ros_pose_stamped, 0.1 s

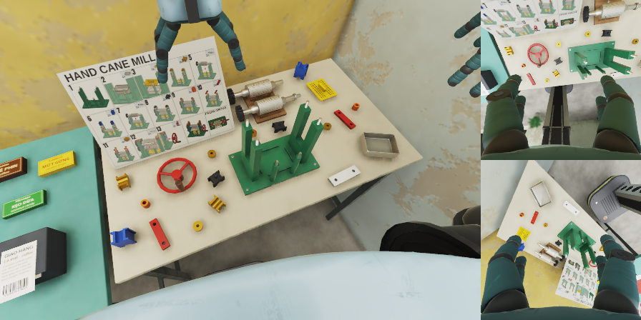R 353 -468 409, 15 11 -98, -75 66 -4, 112, tips 19 -66 131, 19 66 131, -19 66 131, -19 -66 131. L 461 -29 398, 0 0 -100, 0 -100 0, 112, tips 19 66 131, 19 -66 131, -19 -66 131, -19 66 131. Base. Camera 117 -18 650, 48 -11 -87, -23 -97 0
right_pose: {position: {x: 0.3527, y: -0.4675, z: 0.4093}, orientation: {x: -0.413, y: 0.906, z: 0.021, w: 0.091}}
right_gripper: {position: 0.1117}
right_thumb: {thumb_x: 0.0186, thumb_y: -0.0659, thumb_z: 0.1311}
right_index: {index_x: 0.0186, index_y: 0.0657, index_z: 0.1312}
right_middle: {middle_x: -0.0186, middle_y: 0.0657, middle_z: 0.1312}
right_ring: {ring_x: -0.0186, ring_y: -0.0657, ring_z: 0.1312}
left_pose: {position: {x: 0.4613, y: -0.0295, z: 0.3977}, orientation: {x: -1.000, y: 0.000, z: 0.001, w: 0.000}}
left_gripper: {position: 0.1117}
left_thumb: {thumb_x: 0.0185, thumb_y: 0.0661, thumb_z: 0.1310}
left_index: {index_x: 0.0186, index_y: -0.0661, index_z: 0.1310}
left_middle: {middle_x: -0.0186, middle_y: -0.0661, middle_z: 0.1310}
left_ring: {ring_x: -0.0186, ring_y: 0.0661, ring_z: 0.1310}
base: {forward: 0.0000, left: 0.0000, turn_left: 0.000}

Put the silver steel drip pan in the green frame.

right_pose: {position: {x: 0.3667, y: -0.5086, z: 0.3787}, orientation: {x: -0.620, y: 0.779, z: 0.002, w: 0.098}}
right_thumb: {thumb_x: 0.0186, thumb_y: -0.0658, thumb_z: 0.1312}
left_pose: {position: {x: 0.4615, y: -0.0294, z: 0.3976}, orientation: {x: -1.000, y: 0.000, z: 0.000, w: 0.001}}
